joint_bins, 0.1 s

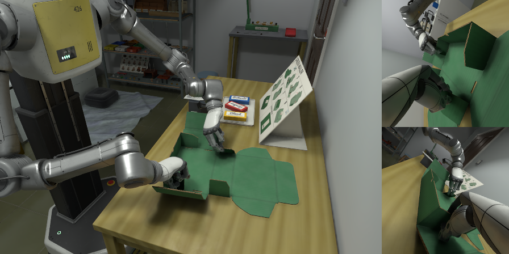R joints 15 25 -24 105 62 -61 -49, 572 -95 793, 22 26 -94, 21 93 31, 0, tips 18 42 123, 20 58 123, 7 48 68, -11 47 60. L joints 27 40 -45 105 54 -44 -53, 630 130 807, 52 -5 -85, 3 100 -4, 0, tips 18 -44 133, 26 -60 136, 8 -60 137, -12 -47 60. Torso joints 767. Base. Camera 875 -633 1403, -37 76 -54, 90 44 0

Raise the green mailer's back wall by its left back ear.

128 128 128 128 128 128 128 0 128 128 128 128 128 128 128 128 128 128 128 128 129 128 128 127 128 126 129 0 128 128 128 128 128 128 128 128 128 128 128 128 128 128 128 128
